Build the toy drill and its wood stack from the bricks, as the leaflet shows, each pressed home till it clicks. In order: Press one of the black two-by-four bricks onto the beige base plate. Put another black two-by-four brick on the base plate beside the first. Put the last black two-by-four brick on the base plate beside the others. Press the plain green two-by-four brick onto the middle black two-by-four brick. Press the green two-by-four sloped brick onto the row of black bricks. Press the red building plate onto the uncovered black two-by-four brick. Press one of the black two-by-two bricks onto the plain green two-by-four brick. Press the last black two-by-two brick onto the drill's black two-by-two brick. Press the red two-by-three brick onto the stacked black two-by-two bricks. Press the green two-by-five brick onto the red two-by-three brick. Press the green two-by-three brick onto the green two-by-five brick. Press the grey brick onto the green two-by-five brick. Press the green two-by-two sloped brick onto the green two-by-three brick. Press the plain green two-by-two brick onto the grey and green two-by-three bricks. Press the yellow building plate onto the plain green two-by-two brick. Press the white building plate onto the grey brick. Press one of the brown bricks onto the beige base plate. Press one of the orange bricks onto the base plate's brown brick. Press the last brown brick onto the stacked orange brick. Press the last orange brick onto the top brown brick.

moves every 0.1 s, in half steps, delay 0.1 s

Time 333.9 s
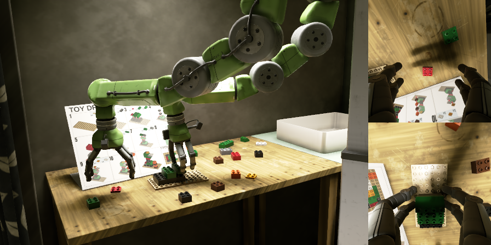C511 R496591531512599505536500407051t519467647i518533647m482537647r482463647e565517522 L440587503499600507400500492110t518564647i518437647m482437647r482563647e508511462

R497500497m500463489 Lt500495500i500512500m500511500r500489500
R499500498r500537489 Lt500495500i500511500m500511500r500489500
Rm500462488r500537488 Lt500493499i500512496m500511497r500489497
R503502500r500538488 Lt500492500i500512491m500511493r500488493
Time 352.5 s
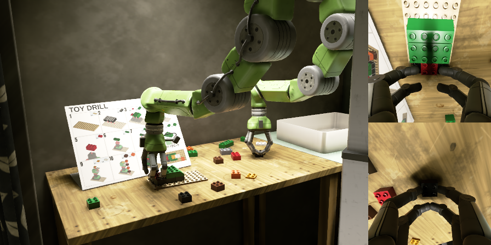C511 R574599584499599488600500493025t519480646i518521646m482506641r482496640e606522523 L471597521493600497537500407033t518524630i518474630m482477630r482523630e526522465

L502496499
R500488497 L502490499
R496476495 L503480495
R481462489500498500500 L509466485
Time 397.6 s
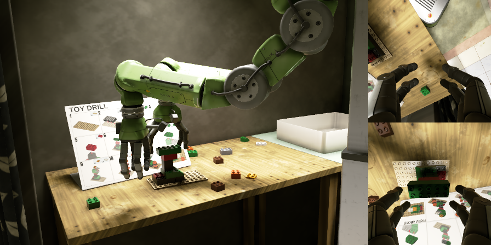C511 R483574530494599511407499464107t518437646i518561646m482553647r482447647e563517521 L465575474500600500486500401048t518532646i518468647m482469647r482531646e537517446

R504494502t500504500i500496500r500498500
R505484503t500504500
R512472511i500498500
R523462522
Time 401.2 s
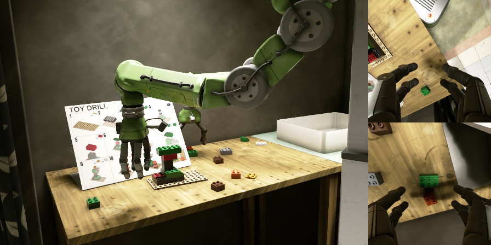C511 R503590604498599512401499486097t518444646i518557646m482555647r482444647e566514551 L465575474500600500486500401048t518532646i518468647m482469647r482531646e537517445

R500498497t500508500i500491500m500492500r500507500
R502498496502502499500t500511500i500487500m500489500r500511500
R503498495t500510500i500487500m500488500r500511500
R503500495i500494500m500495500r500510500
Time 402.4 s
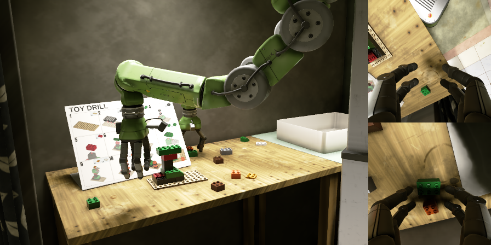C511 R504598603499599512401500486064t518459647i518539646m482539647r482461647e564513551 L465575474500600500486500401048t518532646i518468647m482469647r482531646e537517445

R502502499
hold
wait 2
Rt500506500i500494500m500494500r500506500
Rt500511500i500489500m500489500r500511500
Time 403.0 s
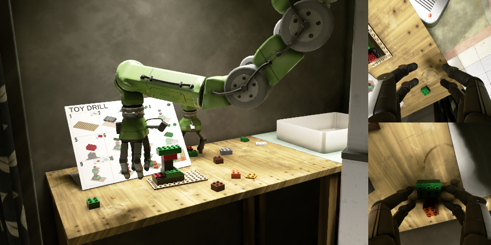C511 R504599603499599513401500486064t518460647i518540646m482540647r482461647e564513551 L465575474500600500486500401048t518532646i518468647m482469647r482531646e537517445

Rt500512500i500488500m500488500r500512500
Rt500512500i500488500m500488500r500513500
Rt500506500i500496500m500488500r500512500
Rt500509497i500487496m500489496r500511496
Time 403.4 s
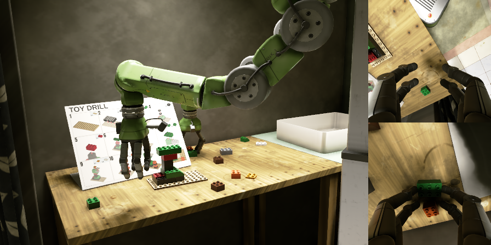C511 R504599603499599513401500486045t518470647i518531647m482530647r482471647e564513551 L465575474500600500486500401048t518532646i518468647m482469647r482531646e537517445

Rt500518493i500472490m500479491r500521490
Rt500526490i500462484m500472486r500528485
R503492500m500479490r500521490
R504482499t500528489i500460483m500486494r500514494
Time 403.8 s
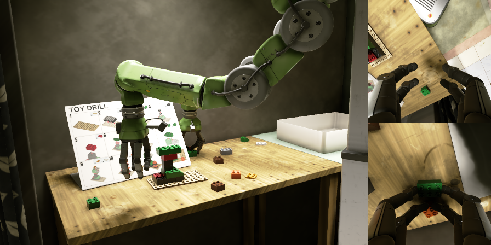C511 R504599603499599513401500486041t518472646i518529646m482507639r482494639e564513551 L465575474500600500486500401048t518532646i518468647m482469647r482531646e537517445

R510464497r500513495
R521448491500498500500
R539438479500496500500
R558438461499494498500
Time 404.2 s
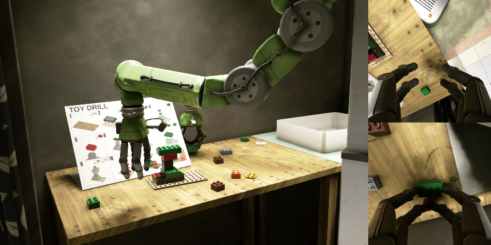C511 R505593603498599513401500486041t518472646i518529646m482506640r482495640e568516549 L465575474500600500486500401048t518532646i518468647m482469647r482531646e537517445

R556442439499492498500
R536448420499490498500
R508456408499490498500
R485460404499490498500
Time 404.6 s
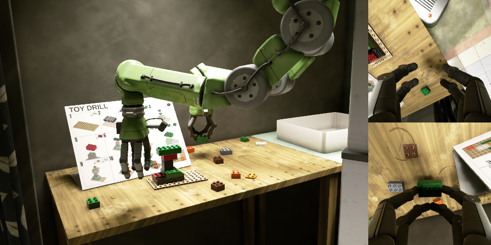C511 R515579590497599512402500480041t518472646i518529646m482506640r482495640e580523538 L465574474500600500486500401048t518532646i518468647m482469647r482531646e537517445

R469462404499490498500
R460464406499492498500
R456466407499492498500
R451470408500492500500
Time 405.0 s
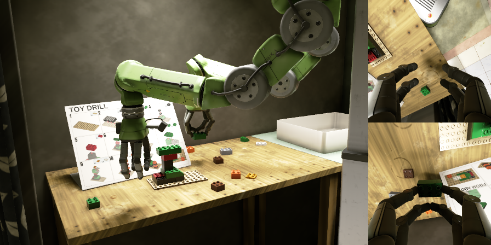C511 R511572573497599512403500474041t518472646i518529646m482506640r482495640e581523531 L465575474500600500486500401048t518532646i518468647m482469647r482531646e536517446

R447472409500492500500
R444474412500492500500
R439476415497494500500
R436478418497494500500
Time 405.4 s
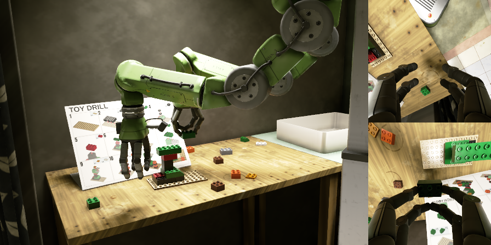C511 R498565551497599513405501468041t518472646i518529646m482506640r482495640e574520527 L465575474500600500486500401048t518532646i518468647m482469647r482531646e537517446

R438480424498494501500
R442486431
R453498445498496501500
R466510461
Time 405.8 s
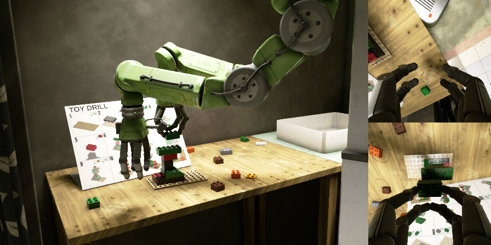C511 R486562536497599512406501465041t518472646i518529646m482506640r482495640e562515522 L465575474500600500486500401048t518532646i518468647m482469647r482531646e537517446

R480520475
R494518489
R500512497
hold
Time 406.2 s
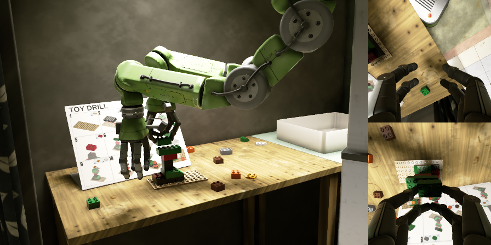C511 R479565529497599512407501464041t518472646i518529646m482506640r482495640e558513520 L465575474500600500486500401048t518532646i518468647m482469647r482531646e537517446

hold
hold
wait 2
R504498502
hold
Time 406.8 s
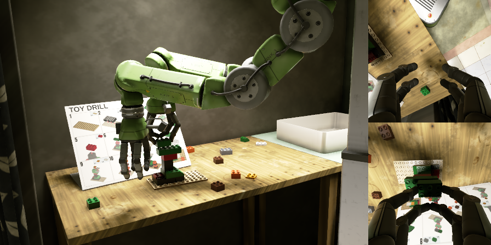C511 R479566528496599512407501464041t518472646i518529646m482506640r482495640e558513520 L465575474500600500486500401048t518532646i518468647m482469647r482531646e537517446

R504498502
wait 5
R506500501
R507502502
R507504502501500502500
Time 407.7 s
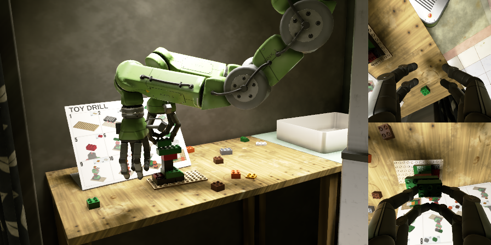C511 R479566529496599512407501464041t518472646i518529646m482506640r482495640e558513520 L465575474500600500486500401048t518532646i518468647m482469647r482531646e537517446

hold
R504504502
hold
R503502500
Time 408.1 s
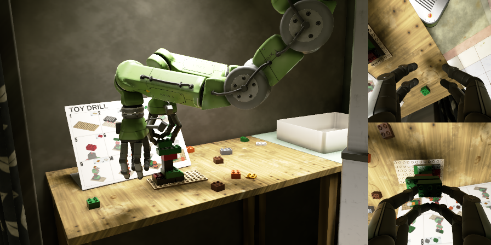C511 R479567529495599512407500464041t518472646i518529646m482506640r482495640e559514520 L465575474500600500486500401048t518532646i518468647m482469647r482531646e537517446

R503502500
hold
R503502500
R503504500
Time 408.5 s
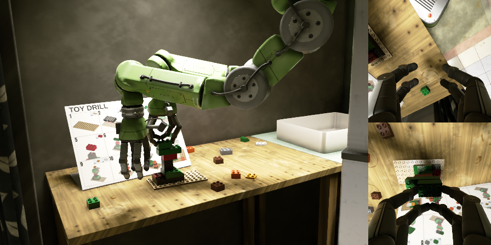C511 R479568529495599512407500464041t518472646i518529646m482506640r482495640e559514520 L465575474500600500486500401048t518532646i518468647m482469647r482531646e537517446

R504506502
R506512501
R506518501
R508524501500500500500
R508528501
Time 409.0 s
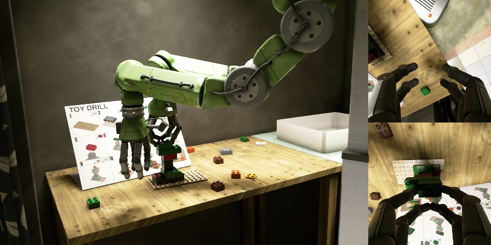C511 R479568529495599512407500464041t518473646i518529646m482506640r482495640e559514520 L465574474500600501486500401048t518532646i518468647m482469647r482531646e537517446

R508528501t501527491i499460484r500513493
R508526501
hold
hold
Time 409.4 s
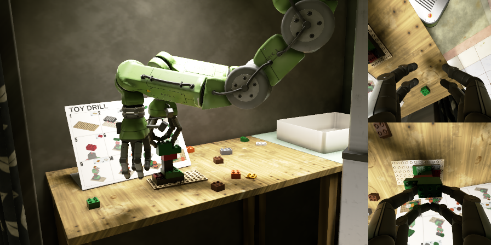C511 R479569529494599511407499464041t518473646i518529646m482506640r482495640e559515520 L465574474500600500486500401048t518532646i518468647m482469647r482531646e536517446

R508514501
R506504501
R506502501
Rt500528490
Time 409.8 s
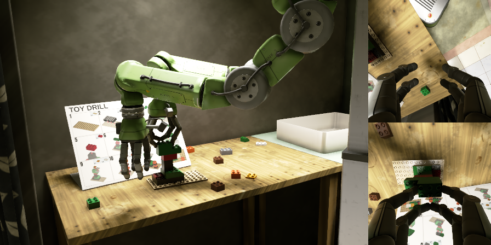C511 R479569529495599511407500464041t518472646i518529646m482506640r482495640e559515520 L465575474500600500486500401048t518532646i518468647m482469647r482531646e536517446

hold
hold
R504500499t500521493i500469490m500489495r500510495
R503498500t500507499i500489498m500496499r500504499
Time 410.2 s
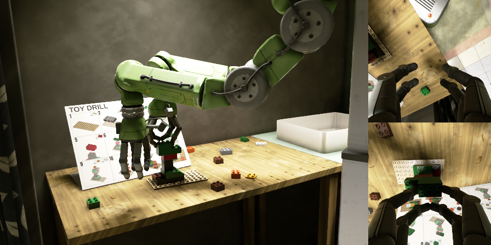C511 R479569529495599512407500464041t518473646i518530646m482506640r482495640e559515520 L465575474500600501486500401048t518532646i518468647m482469647r482531646e537517446

Rt500499500i500499500m500501500r500499500
R503498500t500499500i500501500r500499500
R503498500t500499500i500501500m500501500r500498500
Rt500498500i500502500m500502500r500498500
Rt500495500i500505500m500508502r500492502
Rt500489499i500511499m500523504r500477504
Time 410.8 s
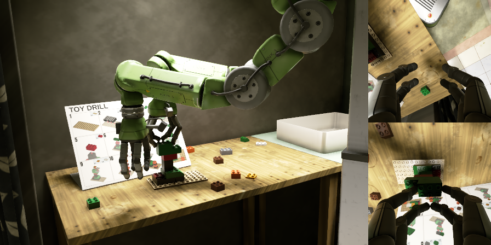C511 R479568529495599512407500464048t518469647i518533647m482509641r482492641e559515520 L465575474500600500486500401048t518532646i518468647m482469647r482531646e537517446

Rt500489500i500511500m500527505r500472505
Rt500494500i500506500m500522503r500477504
Rt500499500i500501500m500513501r500486501
R503496500t500502500i500497500r500493500
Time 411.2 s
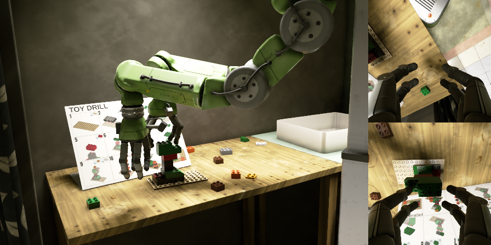C511 R479568529495599512407500464068t518459647i518543647m482533646r482467646e559515520 L465575474500600500486500401048t518532646i518468647m482469647r482531646e537517446

R503488500t500501500
R505478503500498500500i500498500
R514466517500496500500
R525462534499492498500
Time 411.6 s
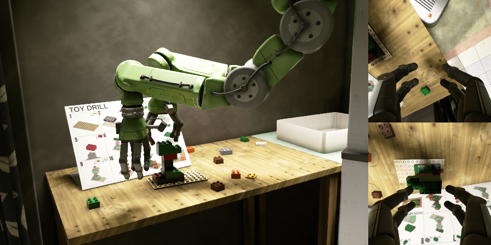C511 R480566529495599512407500463065t518460647i518540647m482539646r482461646e559514520 L465575474500600500486500401048t518532646i518468647m482469647r482531646e537517446

R540478555497486500500
R552502571497480500500
R560520580497476497500
R561528582497472497500
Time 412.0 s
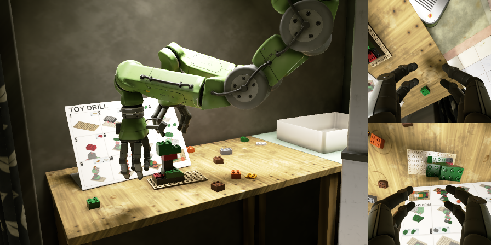C511 R488563542494599509412499452064t518460647i518540647m482539646r482460646e566517524 L465575474500600501486501401048t518532646i518468647m482469647r482531646e537517446

R558532579497468497500
R556532576499466498500
R554530570499464498500
R552528564499464496500
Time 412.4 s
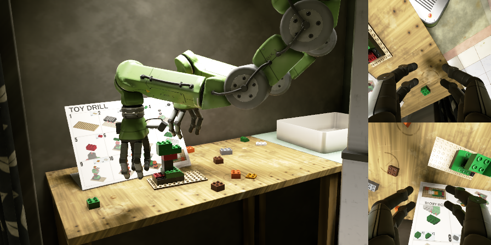C511 R501570559494600506426499432064t518460647i518540647m482539646r482460646e575521530 L465575474500600500486500401048t518532646i518468647m482469647r482531646e537517446

R549526561499464496500
R545524556499464498500
R546524553500464497500
R546522553500464497500
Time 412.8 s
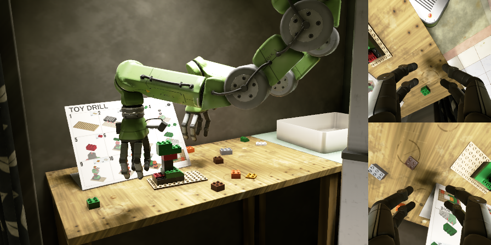C511 R509575570495600503444499417064t518460647i518540647m482539646r482460646e581522533 L465575474500600500486500401048t518532646i518468647m482469647r482531646e537517446

R544520552499464496500
R546520550499464496500
R549520551500464497500
R554520551500464497500
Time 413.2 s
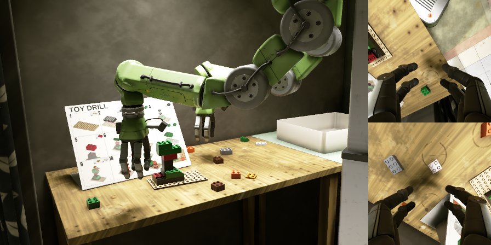C511 R519579582497600501469499405064t518460647i518540647m482539646r482460646e584522536 L465575474500600500486500401048t518532646i518468647m482469647r482531646e537517446

R556520553500464497500
R558520553500464497500
R557520552503468497500
R555520546503472497500
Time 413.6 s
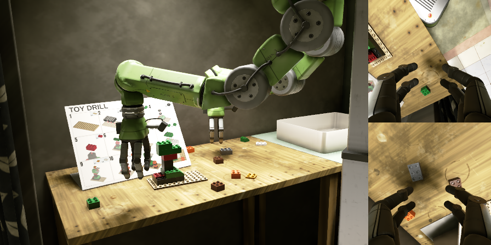C511 R532585595498600499498499400064t518460647i518540647m482539646r482460646e587523540 L465575474500600500486500401048t518532646i518468647m482469647r482531646e537517446

R546522535502476499500
R535522528502482499500
R521518516502490499500
R511512507502496499500
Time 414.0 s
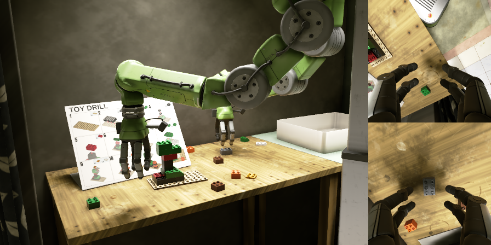C511 R540589601499600500513500401064t518460647i518540647m482539646r482460646e590523542 L465574474500600500486500401048t518532646i518468647m482469647r482531646e537517446

R504506502
R502502499
hold
hold
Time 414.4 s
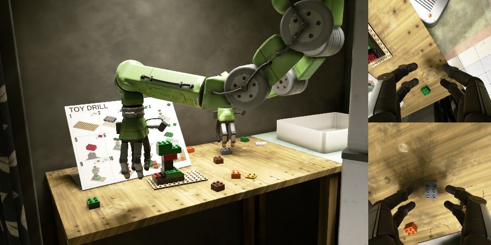C511 R541591603500600500515500401064t518460647i518540647m482539646r482460646e590523542 L465575474500600500486500401048t518532646i518468647m482469647r482531646e537517446

hold
hold
hold
hold
R500500497
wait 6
R502504499t500506500i500494500m500495501r500505501
R503512497t500511500i500489500r500510501
R505522496t500505500i500495500m500495500r500505500
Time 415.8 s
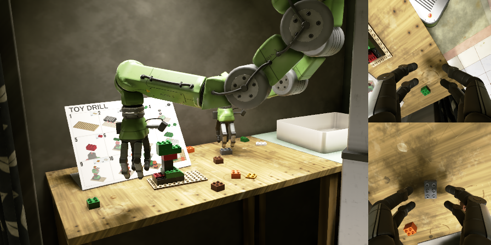C511 R541592602500600500515500401062t518461647i518539647m482538646r482461646e590523542 L465575474500600500486500401048t518532646i518468647m482469647r482531646e537517446

R505530496500502500500t500505500i500495500m500495500r500505500
R502530496t500501500i500499500m500499500r500501500
R502522499t500507498i500490498m500491498r500510498
R503516497t500502500i500498500m500498500r500502500
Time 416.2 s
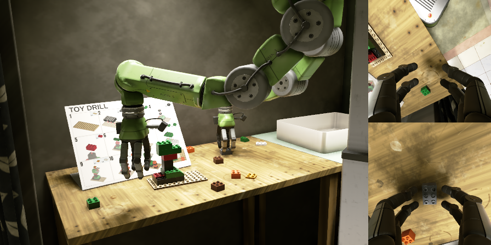C511 R542597602500600500514500401047t518469647i518532647m482533647r482468647e590524542 L465575474500600500486500401048t518532646i518468647m482469647r482531646e537517446

R502508499t500505499i500494499m500493499r500506499
Rt500498501i500502501m500501501r500498501
R502500499
hold
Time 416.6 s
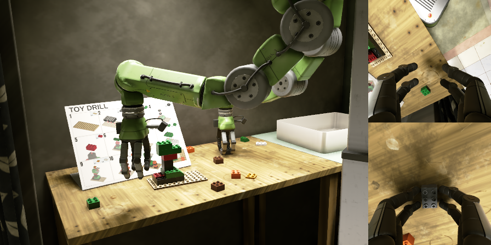C511 R542600602500600500514500401039t518472646i518527646m482528646r482473646e590524542 L465575474500600500486500401048t518532646i518468647m482469647r482531646e537517446

hold
Rt500503500i500497500m500497500r500503500 Lt500498500i500503500m500503500r500498500
Rt500509500i500491500m500491500r500509500 Lt500496500i500505500m500505500r500496500
Rt500502499i500496499m500496499r500504499 Lt500496500i500505500m500505500r500496500
Rt500510497i500485496m500484496r500515496 Lt500496500i500505500m500505500r500496500
Rt500504500i500496500m500496500r500504500 Lt500496500i500505500m500505500r500496500
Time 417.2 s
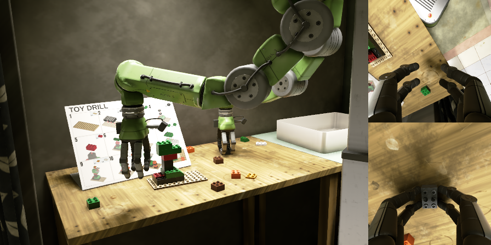C511 R542600602500600500514500401032t518476647i518524647m482525647r482476647e590524542 L465575474500600500486500401042t518529646i518471647m482472647r482529646e537517446

Rt500500501i500499500m500499500r500501500 Lt500496500i500505500m500505500r500496500
Rt500509497i500486495m500485495r500515495 Lt500496500i500505500m500505500r500496500
Rt500518492i500472487m500472487r500528487 Lt500496500i500505500m500505500r500496500
Rt500523489i500467483m500466483r500534483 Lt500496500i500505500m500505500r500496500
